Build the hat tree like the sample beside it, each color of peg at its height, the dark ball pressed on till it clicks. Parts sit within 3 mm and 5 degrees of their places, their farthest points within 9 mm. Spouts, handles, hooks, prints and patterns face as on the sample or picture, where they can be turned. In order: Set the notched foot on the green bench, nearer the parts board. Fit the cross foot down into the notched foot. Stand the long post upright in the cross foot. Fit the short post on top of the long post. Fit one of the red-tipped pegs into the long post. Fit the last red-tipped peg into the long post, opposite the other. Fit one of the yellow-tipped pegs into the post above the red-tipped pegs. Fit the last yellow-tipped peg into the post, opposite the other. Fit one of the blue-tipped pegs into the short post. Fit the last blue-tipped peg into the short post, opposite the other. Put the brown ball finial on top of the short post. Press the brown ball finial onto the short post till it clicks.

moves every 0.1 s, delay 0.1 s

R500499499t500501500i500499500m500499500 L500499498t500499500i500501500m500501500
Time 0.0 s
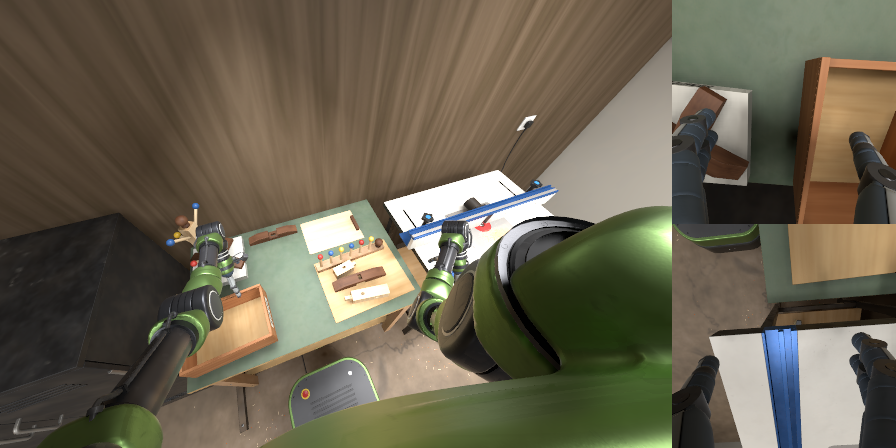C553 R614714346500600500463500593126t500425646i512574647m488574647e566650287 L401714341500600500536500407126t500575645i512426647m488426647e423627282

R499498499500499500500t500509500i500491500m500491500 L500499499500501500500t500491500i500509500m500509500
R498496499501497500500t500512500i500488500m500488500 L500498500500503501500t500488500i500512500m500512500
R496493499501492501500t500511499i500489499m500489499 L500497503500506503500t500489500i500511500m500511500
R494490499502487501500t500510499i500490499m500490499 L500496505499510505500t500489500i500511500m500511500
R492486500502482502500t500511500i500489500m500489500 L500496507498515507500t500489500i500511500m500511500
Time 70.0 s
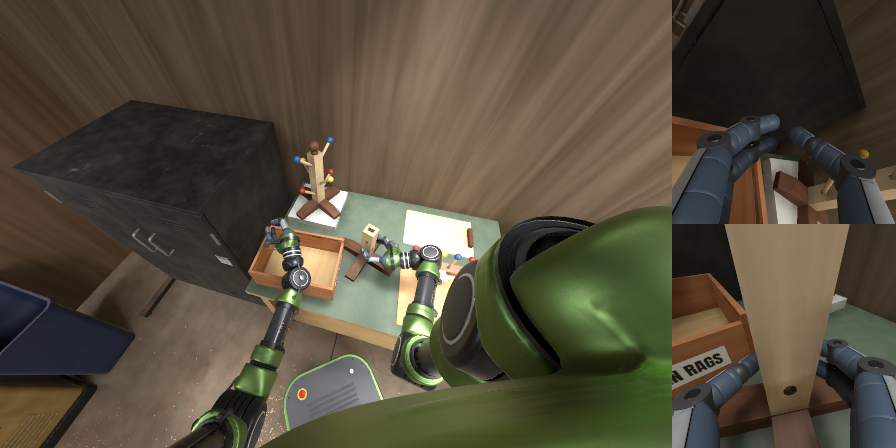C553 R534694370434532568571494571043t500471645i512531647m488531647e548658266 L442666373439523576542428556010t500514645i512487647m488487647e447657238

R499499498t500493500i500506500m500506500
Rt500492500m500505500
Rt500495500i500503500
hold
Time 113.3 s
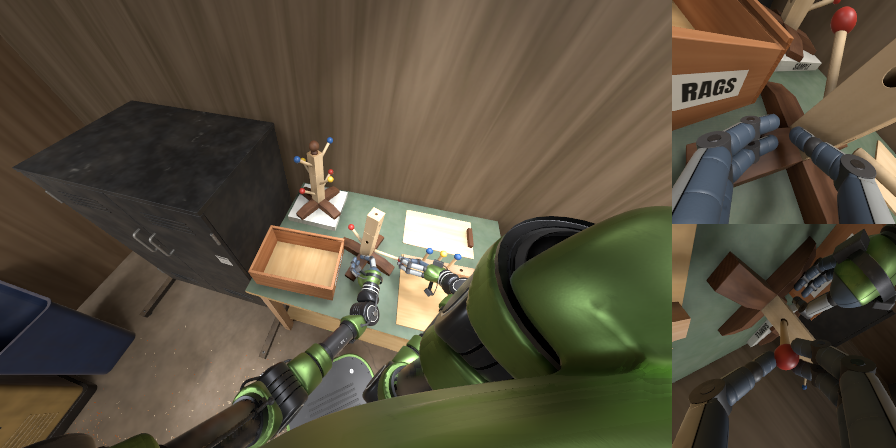C553 R563688350424532557436444447013t500485644i512515646m488514646e531656250 L525705359477540589579455541010t500514645i512487647m488487647e468652249

R493502507
R492501506499499499500t500522490i500479491
R493499506
R494498505498500498500
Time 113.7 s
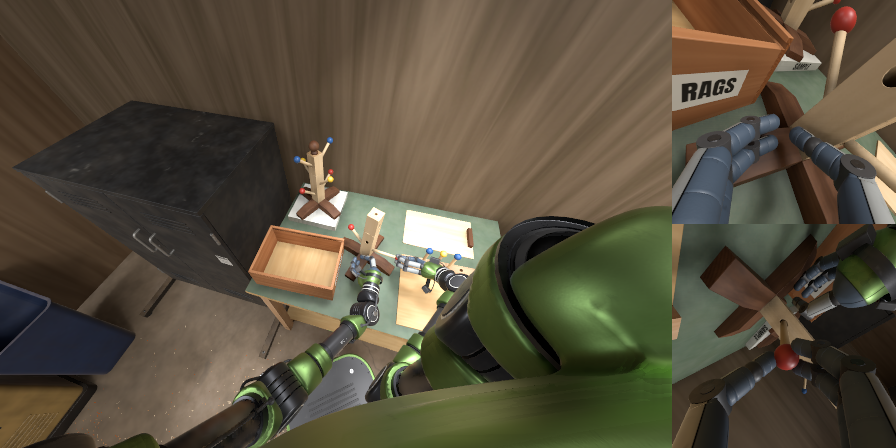C553 R561688352424533556436445446013t500485644i512515646m488514646e532656249 L525705359477540589579455541010t500514645i512487647m488487647e468652249

R495499504498500498500
R495500503
R496501503499500499500
hold
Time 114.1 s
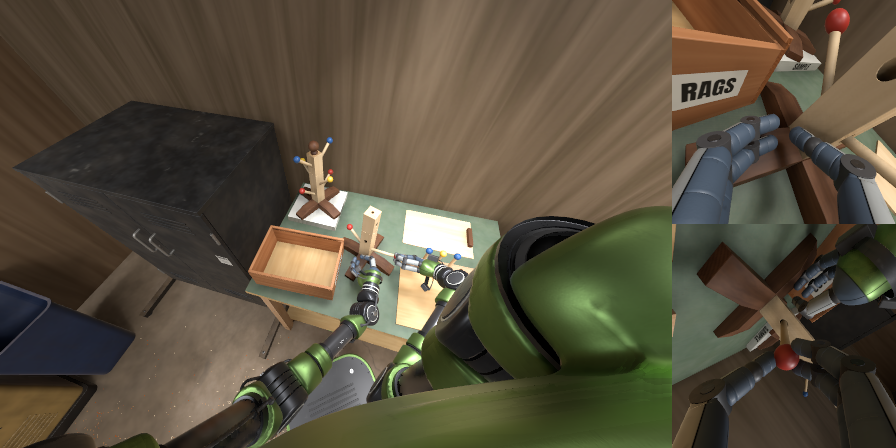C553 R560688353425535555435445447013t500485644i512515646m488514646e533656249 L524705360477540589579455541010t500514645i512487647m488487647e468652250

R497501502
hold
hold
R497501502499500499500t500528485i500474487m500477489
R496501502499501498500t500529484i500473487m500475488
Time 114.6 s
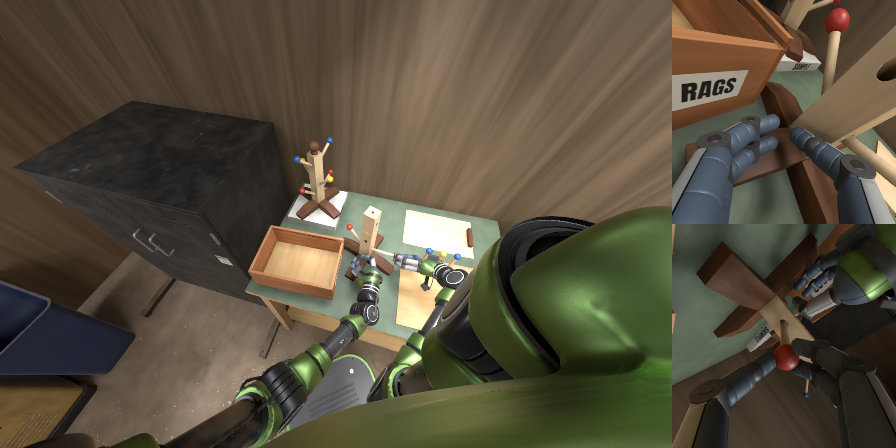C553 R560688353425536555435445447012t500485644i512515646m488514646e533656249 L524705360477540589579455541010t500514645i512487647m488487647e468652250

R494499503497501496500 Lm500486503
R492496504495500494500
R490492506493500491500
R489489508492500488500
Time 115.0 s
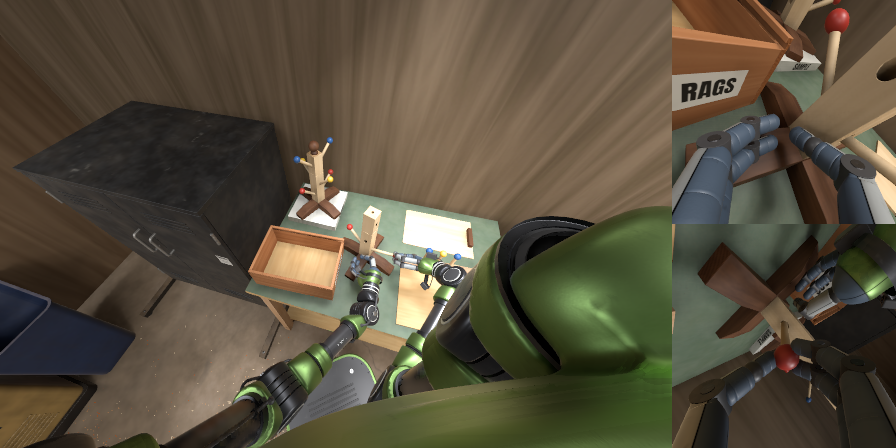C553 R559686354428543554431447450012t500485644i512515646m488514646e533656248 L524705360477540589579455541010t500514645i512487647m488487647e468652250

R487489509491500487500
R486490510491500487500
R486492511491500488500
R486495511492500489500
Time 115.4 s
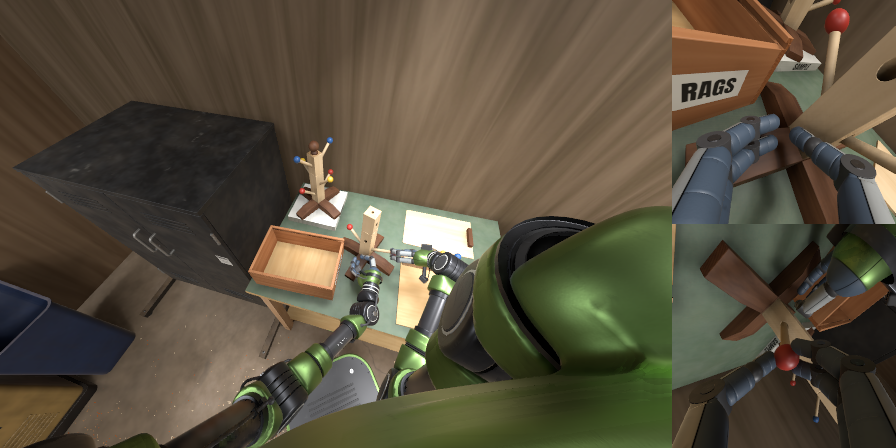C553 R555682356435559548424453455012t500485644i512515646m488514646e537656247 L524705360477540589579455541010t500514645i512487647m488487647e468652250

R487498510493500491500
R488501509494500492500
R489503508
R491504506497500496500 Lm500487503
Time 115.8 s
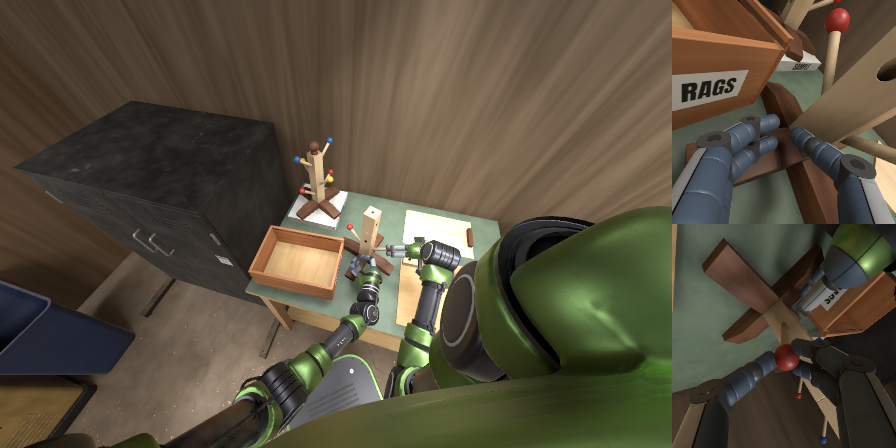C553 R552681359441568544420458459012t500485644i512515646m488514646e541657249 L524705360477540589579455541010t500514645i512487647m488487647e468652250

R493505505
R495505504
R495506503
Ri500473486
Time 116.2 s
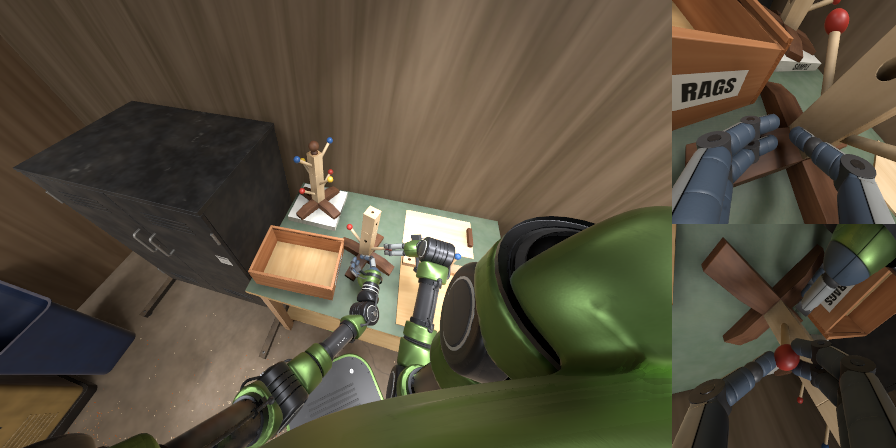C553 R551682359443570543419459459012t500486644i512515646m488514646e541657250 L524705360477540589579455541010t500514645i512487647m488487647e468652250

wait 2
R497503501t500515494i500485495m500487495
R499501500t500500501i500500501m500499500
R500500500t500499500i500501500m500501500
Rt500498500i500503500m500503500
Rt500497499i500503499m500504500
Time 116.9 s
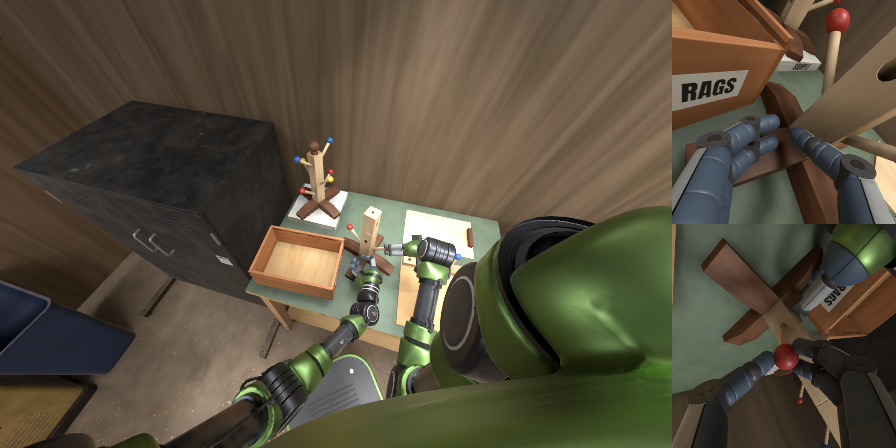C553 R551681359443570543419458459017t500482645i512517646m488516646e541657249 L525705360477540589579455541010t500514645i512487647m488487647e468652250

Rt500492500i500508500m500509500
Rt500490500i500508500m500509500
Rt500493501
hold
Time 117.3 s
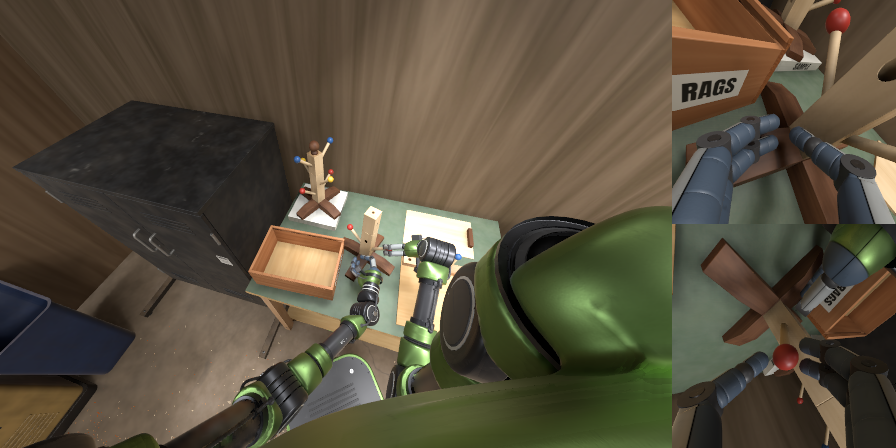C553 R552681359443570543419458459034t500473645i512525646m488524646e542657249 L525705359477540589579455541010t500514645i512487647m488487647e468652249

hold
R501498499
R504496498
R512492495500500499500
R521489494501500497500
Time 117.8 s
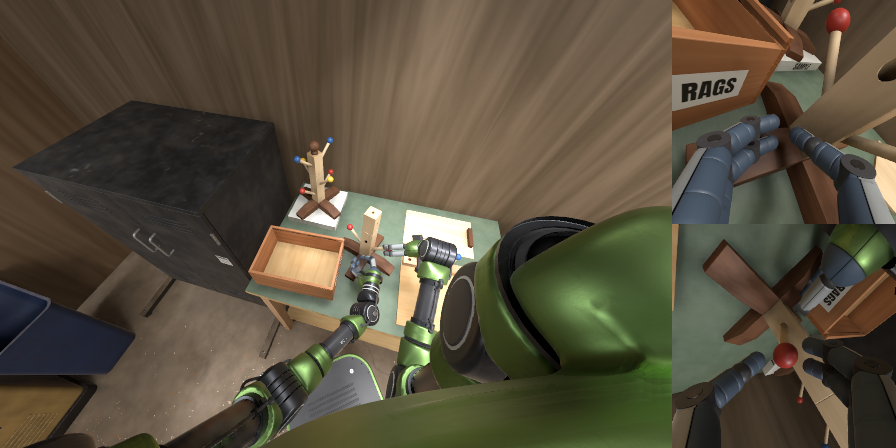C553 R553680358443570543419459459036t500473645i512526646m488526646e541657249 L525705359477540589579455541010t500514645i512487647m488487647e468652249

R533486493502500494500
R545486493503499491500
R556489494504499488500
R563493495504499485500 Lm500486503
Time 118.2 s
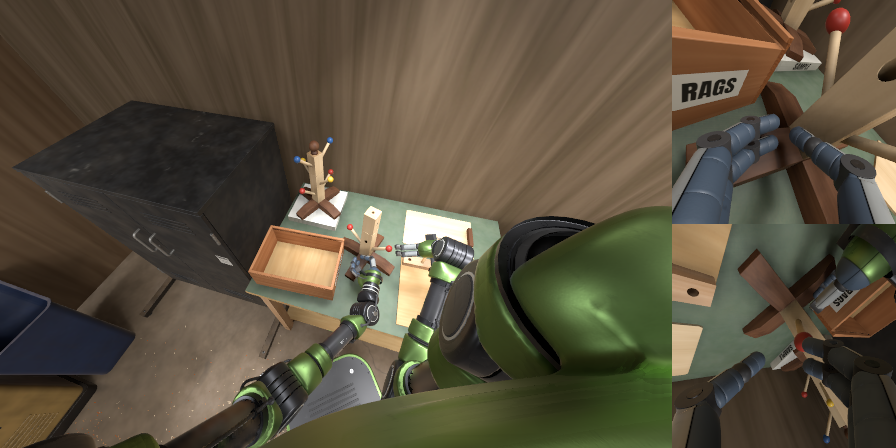C553 R567676355449573545416467457036t500473645i512526646m488526646e540657253 L525705359477540589579455541010t500514645i512487647m488487647e468652249

R567496497504499484500
R568499498504499484500
R566502498504499484500
R560504498503499485500
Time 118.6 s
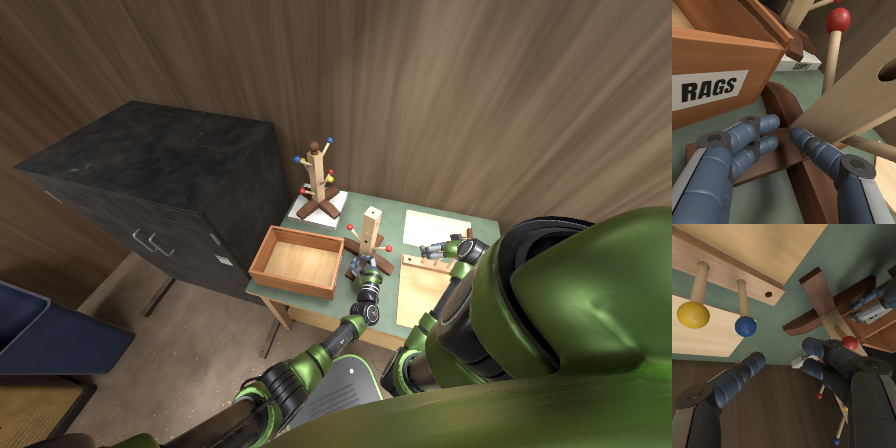C553 R590675354462579548412486455036t500473645i512526646m488526646e542658259 L525705359477540589579455541010t500514645i512487647m488487647e468652249

R549507499503499487500
R537508500502499490500
R523508501501500493500
R512507502501500496500
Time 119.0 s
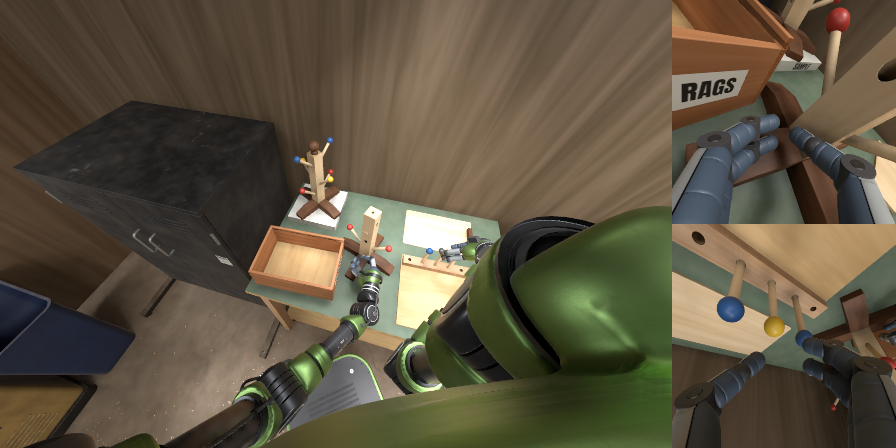C553 R605677354472582550412498453036t500473645i512526646m488526646e545658263 L525705359477540589579455541010t500514645i512487647m488487647e468652249

hold
hold
hold
hold
R499504501500500499500
